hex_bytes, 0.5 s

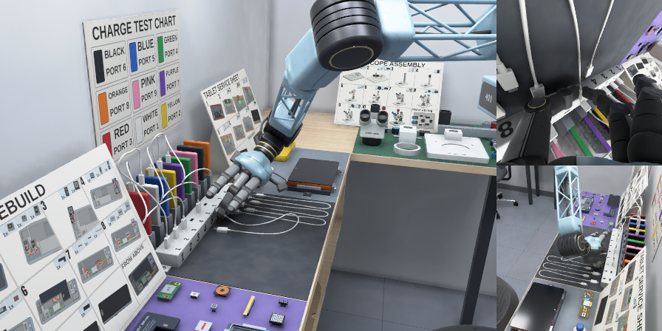R -58 540 1088, -56 63 -54, 1 -65 -76, 0, tips 0 -11 174, 30 102 173, 0 12 176, -30 102 173. Base. Camera 574, 0 36 93, 100 -1 0

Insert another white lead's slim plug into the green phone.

7DC8E8718800800800FFF8008008008007D580D8008008008007F3805800800800
